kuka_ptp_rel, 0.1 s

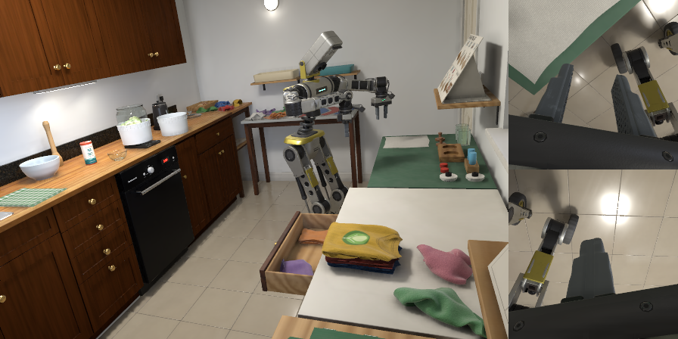R joints 86 54 -85 119 91 -93 29, 376 -201 977, -3 0 -100, 58 -82 -2, 0. L joints 69 55 -65 119 84 -103 26, 376 219 976, -3 0 -100, -57 -82 1, 40. Torso joints 431. Base. Camera 1403 -1963 1501, -67 67 -31, 73 67 -14

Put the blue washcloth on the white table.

R: PTP_REL {A1 0.02, A2 0.04, A3 0.02, A4 0.10, A5 0.00, A6 -0.01, A7 0.06}
L: PTP_REL {A1 0.00, A2 0.04, A3 0.02, A4 0.10, A5 0.02, A6 0.00, A7 0.06}
SET_base({forward -6.3, left 0.2, turn_left -3.31})
